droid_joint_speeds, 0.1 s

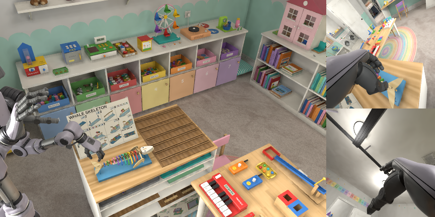R joints 57 6 132 -152 57 -170, 461 -76 855, 87 49 4, -3 -3 100, 96, tips 15 -12 123, 26 105 124, 5 106 125, -16 106 122, -40 102 103. L joints -14 -1 133 0 -81 -3, 377 268 188, 1 2 -100, -100 3 -1, 36, tips 15 -21 124, 23 -72 126, 5 -73 125, -11 -40 66, -27 -38 60. Torso joints 579. Base. Camera 910 -649 1388, -12 76 -64, 98 17 2

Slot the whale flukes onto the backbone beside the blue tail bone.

done
